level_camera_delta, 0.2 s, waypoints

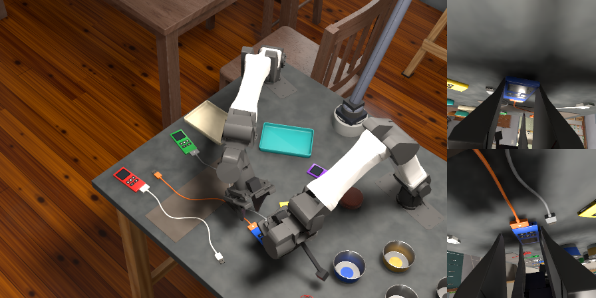R 89 1351 960, 35 82 -46, 80 0 60, 47. L 162 1374 866, -35 81 47, -79 1 -61, 39. Camera 1392, 1 75 66, 100 -2 0

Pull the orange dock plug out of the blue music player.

R499501501500500500500 L500505500500500500490
